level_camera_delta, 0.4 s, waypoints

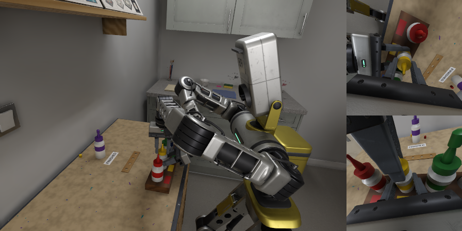R -15 529 712, -88 47 -2, -2 0 100, 42. L -16 476 711, 0 100 0, -100 0 2, 34. Base. Camera 1481, 2 40 91, 100 -6 0

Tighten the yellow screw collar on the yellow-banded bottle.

R500500499500500499497 L500503501500603500496 B501500500
